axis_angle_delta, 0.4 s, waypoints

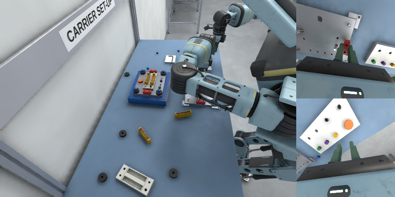R 450 -307 77, 1 0 -100, 0 -100 0, 25. L 435 -59 54, 0 1 -100, 40 -92 0, 15. Base. Camera 195 707 670, 46 -53 -71, -81 -58 -9

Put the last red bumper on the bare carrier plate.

right position: 0.0 0.0 0.0
left position: -0.2 -0.4 -0.2; rotation: -0.98 0.11 -0.18 0.1; gripper: 0.0
